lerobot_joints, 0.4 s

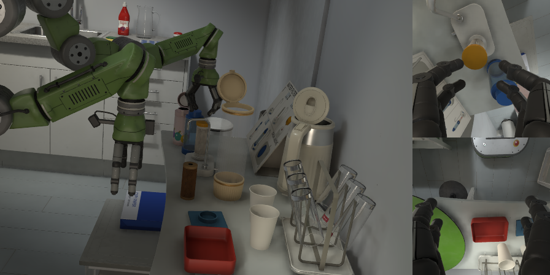R joints -8 -55 91 82 105 165 23, 355 -157 215, 0 0 -100, 0 100 0, 126, tips 18 -74 147, 18 74 147, -18 74 147, -18 -74 147. L joints 33 26 48 33 129 135 71, 541 498 202, 0 0 -100, -91 42 0, 51, tips 18 33 146, 18 -34 146, -18 -33 147, -18 33 146. Torso joints 728. Base. Camera 459 -1218 681, 6 95 -32, 99 -3 10
{"right_j1.pos": -8.4, "right_j2.pos": -55.0, "right_j3.pos": 91.4, "right_j4.pos": 82.0, "right_j5.pos": 104.7, "right_j6.pos": 165.0, "right_j7.pos": 23.2, "right_grip.pos": 100, "right_thumb_x.pos": 18.4, "right_thumb_y.pos": -73.8, "right_thumb_z.pos": 146.7, "right_index_x.pos": 18.4, "right_index_y.pos": 73.6, "right_index_z.pos": 146.7, "right_middle_x.pos": -18.4, "right_middle_y.pos": 73.6, "right_middle_z.pos": 146.7, "right_ring_x.pos": -18.4, "right_ring_y.pos": -73.6, "right_ring_z.pos": 146.7, "left_j1.pos": 33.3, "left_j2.pos": 26.1, "left_j3.pos": 47.7, "left_j4.pos": 33.0, "left_j5.pos": 129.4, "left_j6.pos": 135.5, "left_j7.pos": 71.1, "left_grip.pos": 41, "left_thumb_x.pos": 18.0, "left_thumb_y.pos": 33.1, "left_thumb_z.pos": 146.0, "left_index_x.pos": 18.4, "left_index_y.pos": -33.9, "left_index_z.pos": 146.1, "left_middle_x.pos": -18.4, "left_middle_y.pos": -33.4, "left_middle_z.pos": 146.5, "left_ring_x.pos": -18.4, "left_ring_y.pos": 33.4, "left_ring_z.pos": 146.0, "t1.pos": 728.4, "forward.pos": 0.0, "left.pos": 0.0, "turn_left.pos": 0.0}

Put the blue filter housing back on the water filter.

{"right_j1.pos": -8.4, "right_j2.pos": -55.0, "right_j3.pos": 91.3, "right_j4.pos": 82.0, "right_j5.pos": 104.7, "right_j6.pos": 165.0, "right_j7.pos": 23.1, "right_grip.pos": 100, "right_thumb_x.pos": 18.4, "right_thumb_y.pos": -73.8, "right_thumb_z.pos": 146.7, "right_index_x.pos": 18.4, "right_index_y.pos": 73.6, "right_index_z.pos": 146.7, "right_middle_x.pos": -18.4, "right_middle_y.pos": 73.6, "right_middle_z.pos": 146.7, "right_ring_x.pos": -18.4, "right_ring_y.pos": -73.6, "right_ring_z.pos": 146.7, "left_j1.pos": 39.6, "left_j2.pos": 37.1, "left_j3.pos": 34.1, "left_j4.pos": 36.0, "left_j5.pos": 128.7, "left_j6.pos": 136.5, "left_j7.pos": 105.9, "left_grip.pos": 41, "left_thumb_x.pos": 18.0, "left_thumb_y.pos": 33.4, "left_thumb_z.pos": 146.0, "left_index_x.pos": 18.4, "left_index_y.pos": -34.3, "left_index_z.pos": 146.2, "left_middle_x.pos": -18.4, "left_middle_y.pos": -33.7, "left_middle_z.pos": 146.6, "left_ring_x.pos": -18.4, "left_ring_y.pos": 33.8, "left_ring_z.pos": 146.1, "t1.pos": 728.3, "forward.pos": 0.0, "left.pos": 0.0, "turn_left.pos": 0.0}
